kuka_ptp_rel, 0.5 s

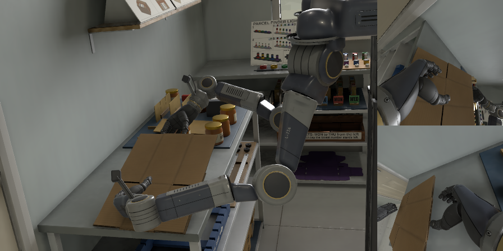R joints 2 24 12 82 44 -80 27, 558 -104 116, -6 89 -46, 93 -12 -36, 68, tips 15 6 125, 21 88 126, 4 88 125, -12 89 122, -28 90 109. L joints 53 38 -44 50 100 -75 19, 564 244 106, -2 -100 0, -87 1 50, 68, tips 15 -6 124, 21 -88 125, 4 -88 125, -13 -88 121, -27 -90 109. Torso joints 564. Base. Camera 80 1292 668, 27 -90 -33, -96 -25 -11

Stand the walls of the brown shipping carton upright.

R: PTP_REL {A1 0.52, A2 -2.78, A3 7.31, A4 -12.13, A5 19.81, A6 2.29, A7 -0.27}
R: GRIP(68.1)
L: PTP_REL {A1 -0.04, A2 0.06, A3 0.00, A4 -0.15, A5 0.04, A6 -0.10, A7 0.01}
L: GRIP(67.6)
